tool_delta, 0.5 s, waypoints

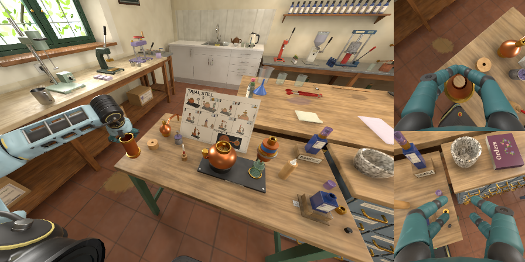R 626 359 150, 34 82 46, 81 0 -58, 39, tips 19 -28 131, 19 28 131, -19 28 131, -19 -28 131. L -324 403 437, -24 87 44, 88 1 48, 0, tips 19 3 130, 19 -7 131, -19 -34 131, -19 34 131. Base. Head 16 41. Camera 588, 0 66 75, 100 0 0

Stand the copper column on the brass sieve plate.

R500501500500500500501t500500500i500500500m500500500r500500500 L500617352475500542500t500477485i500533474m500539485r500461485 B500500500 E500500
